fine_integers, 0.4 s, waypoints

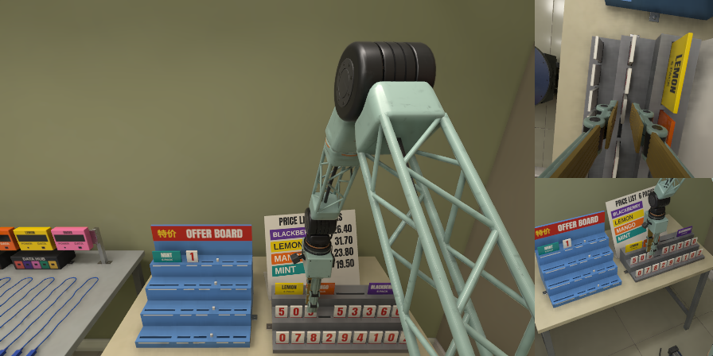R 750 50 128, 0 2 -100, 100 0 0, 24. Base. Camera 73 210 857, 94 0 -34, 0 -100 0
75007,5020,12786,-22087,-22171,-177,2403,0,0,0

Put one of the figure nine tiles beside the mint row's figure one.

75042,4941,11038,-22124,-22230,-32,2402,-34,-4,-1
